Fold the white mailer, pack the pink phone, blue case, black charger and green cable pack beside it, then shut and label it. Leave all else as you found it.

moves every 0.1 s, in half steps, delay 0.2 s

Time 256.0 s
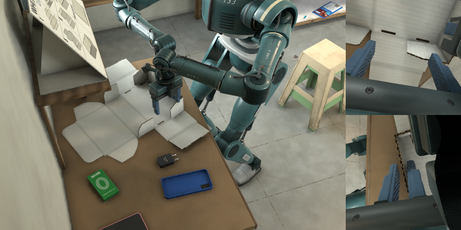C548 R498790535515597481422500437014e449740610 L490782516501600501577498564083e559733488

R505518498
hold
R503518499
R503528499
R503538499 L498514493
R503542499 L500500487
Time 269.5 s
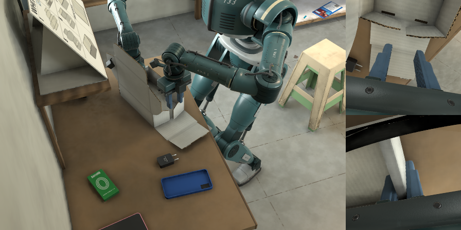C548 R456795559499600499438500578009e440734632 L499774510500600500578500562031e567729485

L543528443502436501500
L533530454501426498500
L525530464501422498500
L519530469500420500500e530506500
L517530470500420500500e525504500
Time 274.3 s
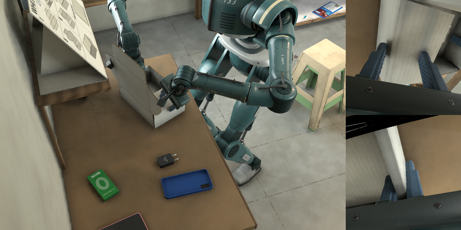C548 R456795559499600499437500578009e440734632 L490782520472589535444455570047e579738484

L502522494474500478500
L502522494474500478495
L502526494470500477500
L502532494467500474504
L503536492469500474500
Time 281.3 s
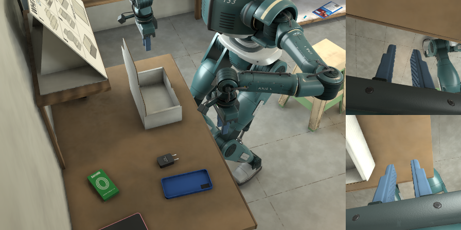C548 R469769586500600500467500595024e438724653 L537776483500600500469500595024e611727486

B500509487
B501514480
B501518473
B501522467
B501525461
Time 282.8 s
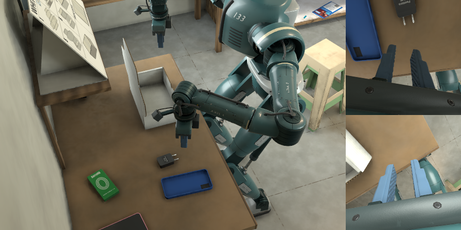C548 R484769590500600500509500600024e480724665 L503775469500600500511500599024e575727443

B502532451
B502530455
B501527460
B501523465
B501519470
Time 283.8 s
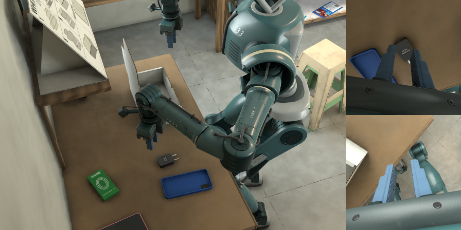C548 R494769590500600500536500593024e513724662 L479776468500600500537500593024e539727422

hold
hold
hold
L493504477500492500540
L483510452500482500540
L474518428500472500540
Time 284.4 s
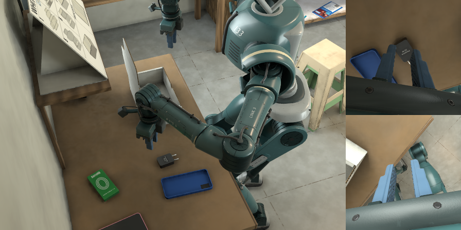C548 R494769590500600500536500593024e513724662 L479776468500600500538500593024e538727422

L470522411500466500540
L468522404500464500540
L465520401500464500540
L466522403500464500538
L466522403500464500500
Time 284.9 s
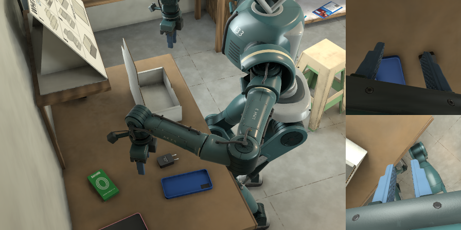C548 R494769590500600500536500593024e513724662 L472780448500600500512500599062e542728421

L466522403499464502500
L466522403497464501500e473500510
L466522403498464499500
L465520407500464500500
L470518422499470502500
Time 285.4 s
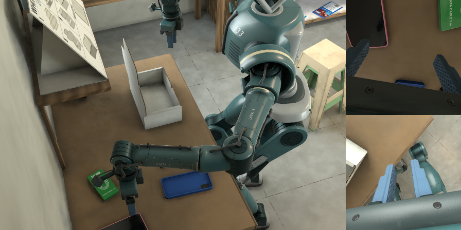C548 R494769590500600500536500593024e513724662 L463786422500600501478500598100e538730422

L478514442497478501500
L488506468497488501500
hold
hold
hold
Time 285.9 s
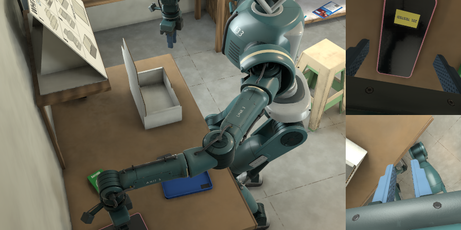C548 R494769590500600500536500593024e513724662 L456790403500600500455500590100e527731428

L497522497
L498540493
L498542493
L499532497
L500518500
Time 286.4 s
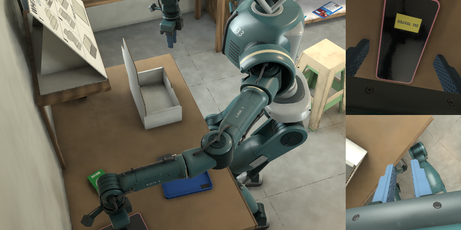C548 R494769590500600500536500593024e513724662 L456795402500600500456500590100e526733429

hold
hold
L500500500500500500469
hold
hold
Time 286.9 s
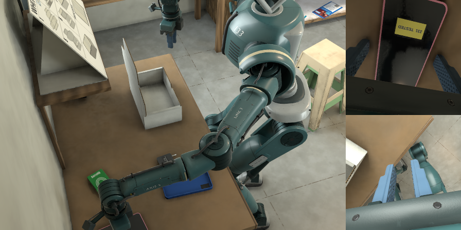C548 R494769590500600500536500593024e513724662 L456799402500600500456500590100e525735429

hold
hold
hold
L500496500
L500482500500500500495
L500466500
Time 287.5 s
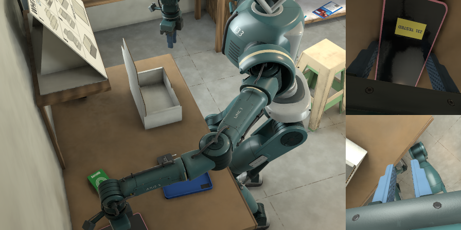C548 R494769590500600500536500593024e513724662 L456799402500600500456500590073e525735429

L500458500
L500460500
L500474500
hold
hold
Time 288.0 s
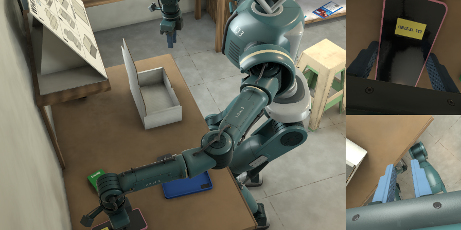C548 R494769590500600500536500593024e513724662 L456791402500600500456500590073e526732428

hold
L516494522500510500500
L532488549499522497500e555486470
L549482572499534497500
L558480590499542497500
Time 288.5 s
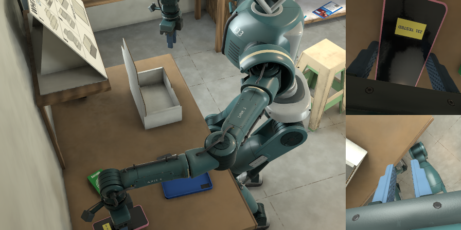C548 R494769590500600500536500593024e513724662 L458790405500600499460501592073e528731427

L561478598499546497500
L564478601499548497500
L564478601499546496500
L562478602499546496500
L559478603501548496500
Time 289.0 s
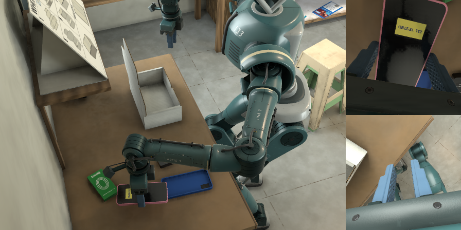C548 R494769590500600500536500593024e513724662 L474784430501600497500503600073e546728419

L559478605501548496500
L557478604500548494500
L550478606500546494500
L544478611499546496500
Re502500501 L541478614499546496500e446492515
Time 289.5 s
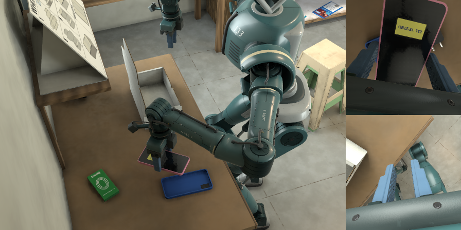C548 R494769590500600500536500593024e513724662 L490778457503600496542503591073e551728418

L531480617501544498500
L522482618500542500500
L512482618499538502500
Re500502500 L502482617498534506500e390490567
L490486619497530508500e389484580
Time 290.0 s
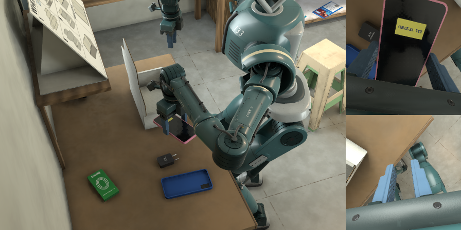C548 R494769590500600500536500593024e513724662 L498773488502600493575503567073e534727424

L480490618497528508500
L469492614498526506500
L460496609500524506500
L453508592504520501500
L448518571508516496500
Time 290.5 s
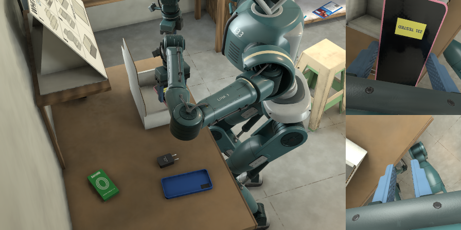C548 R494769590500600500536500593024e513725662 L494770519494599491589509544073e506724447

L449530548508514494500
L455542531509510493500
L466554518507506492500
L473564510506504496500
L485570505
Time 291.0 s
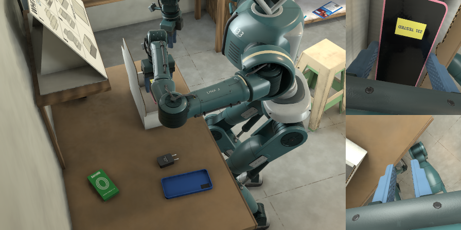C548 R494769590500600500536500593024e513725662 L481778535499600498595502532073e497728462

L493566502e504530501
L496550499500500500500e503516497
L498536499501500498514
L500528500500500500510
L500520500
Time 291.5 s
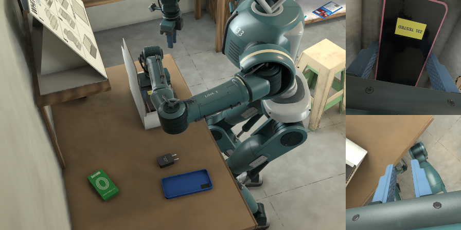C548 R494769590500600500536500593024e513724662 L479795536500600500595500531073e497736463

L501512498
L501504498
hold
L500500500
hold
hold
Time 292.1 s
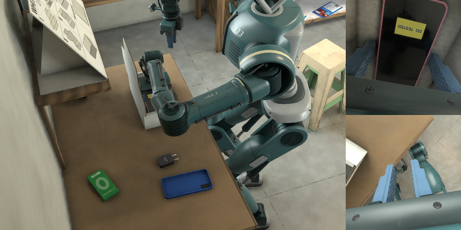C548 R494769590500600500536500593024e513724662 L479798536500600500595500531083e497739463

L500472500
L503444499
L506430494500498500500
L511432487499496502500
L523436476501490504500
L537440462500484506500
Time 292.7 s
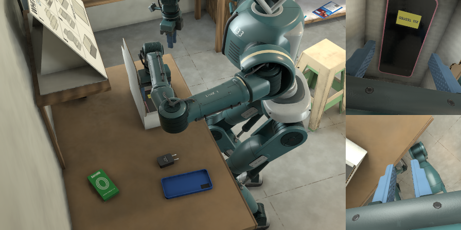C548 R494769590500600500536500593024e513724662 L479786535500600500595501532083e497734462

L548446441499478508500
L554452424500474511500e550470424
L546462416501474509500
L532472414502476507500
L513484409503480503500
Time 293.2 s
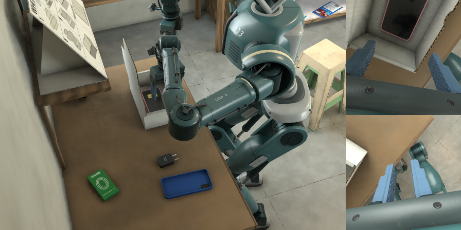C548 R494769590500600500536500593024e513724662 L491771520491600499587508549083e504726449

L495490405506484502500
L474498398506486500500
L458506394505488498500
L447514397505492498500
L439522402504496499500
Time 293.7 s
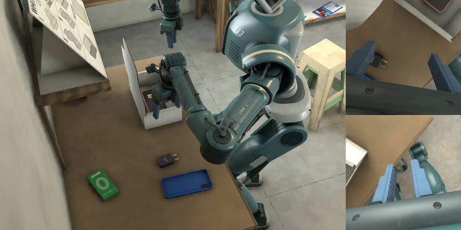C548 R494769590500600500536500593024e513724662 L490768494489599502577507563083e526726428

L433530407503500499500
L429536412501502498500
L426540419499504497500e490504503
L422542426e473502512
L414542430497504497500
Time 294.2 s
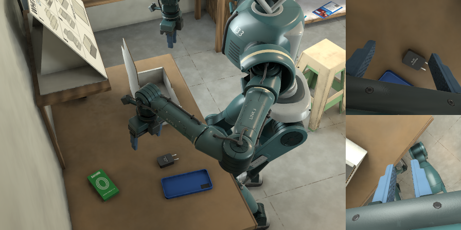C548 R494769590500600500536500593024e513724662 L472776469491599506576503564083e538729422

L410542435496504494500
L407540438494504492500
L408536442493504491500
L422528456494502494500
L441520469495502496500
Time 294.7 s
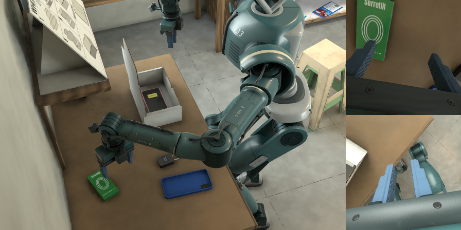C548 R494769590500600500536500593024e513724662 L449787450497600504579500562083e525731429

L467512484
L488504498
L497500503497500501500
hold
L497504503
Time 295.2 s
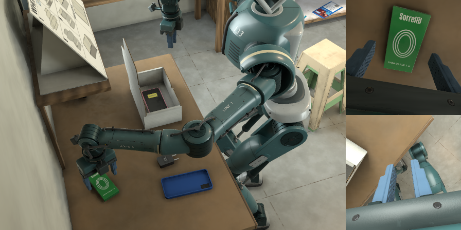C548 R494769590500600500536500593024e513724662 L438791444500600501580499561083e513733439

L499520504
L500538506498500499500
L499540504
L499532502
L499518502
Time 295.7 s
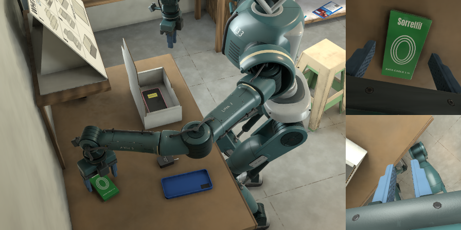C548 R494769590500600500536500593024e513724662 L438796445500600500580500561083e513735439

hold
L500500500
L500500500500500500468
hold
hold
hold
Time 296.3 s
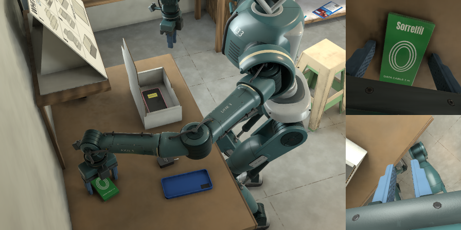C548 R494769590500600500536500593024e513724662 L438799445500600500580500561082e512736440

hold
hold
L500496500
L500482500
L500468500
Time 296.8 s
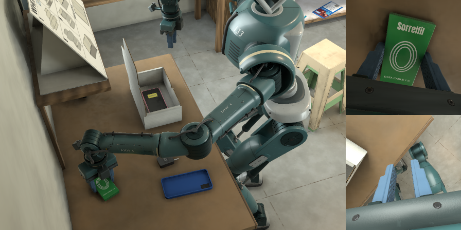C548 R494769590500600500536500593024e513724662 L438799445500600500580500561055e512736440

L500460500
L500460500e499478497
L500476500
L500492500
hold
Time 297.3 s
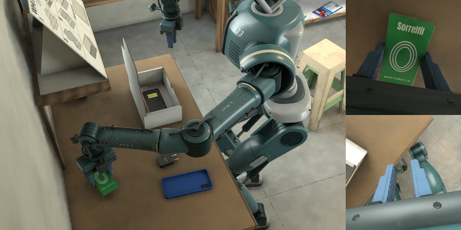C548 R494769590500600500536500593024e513724662 L438791445500600499580500560055e513733439

hold
L526494511
L555490525
L582484539499502502500
L599480549
L607478556502502501500
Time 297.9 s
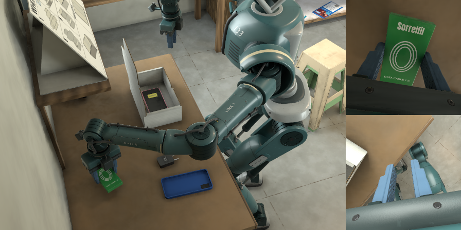C548 R494769590500600500536500593024e513724662 L444789448500600499580501561055e517732435

L607476558503502499500
L606474560501502496500
L605472564499504496500e543484479
L598472572499504496500
L589472580499504496500
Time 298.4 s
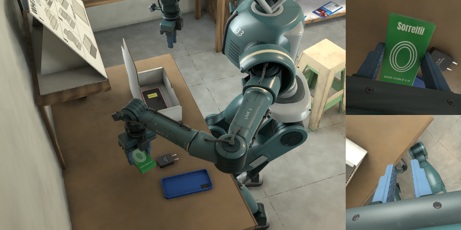C548 R494769590500600500536500593024e513724662 L471783462499600499581502559055e536730423

L577474590499506497500
L563476600497508501500
L546480611497510503500
Re500502500 L531484617495510502500e400490556
L514490619497512501500e389490576
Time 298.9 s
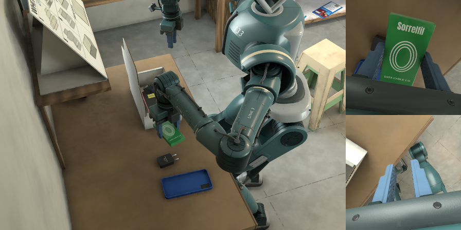C548 R494769590500600500536500593024e513724662 L494776484499600497584502555055e535728424

Re502492501 L495494617499514502500e393492588
L474500612502516501500
L455506605503518499500
L441518592505516498500
L434528579507516498500
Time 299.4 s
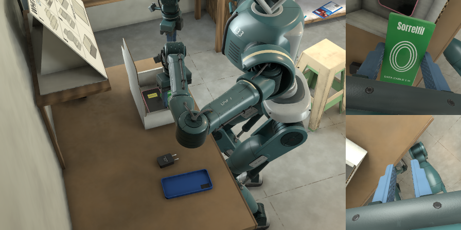C548 R494769590500600500536500593024e513723662 L495773515497600494590505544055e507726445

L444538559505514498500
L459546539505510498500
L474556521
L483564511502502501500
L490556505
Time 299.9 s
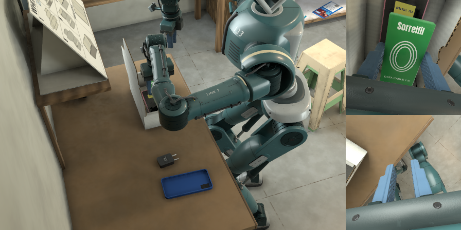C548 R494769590500600500536500593024e513723662 L481782535500600498595500532055e497731462

L496542501502502501514
L498530499502500501511
L501524498500500500500
L500514500
hold
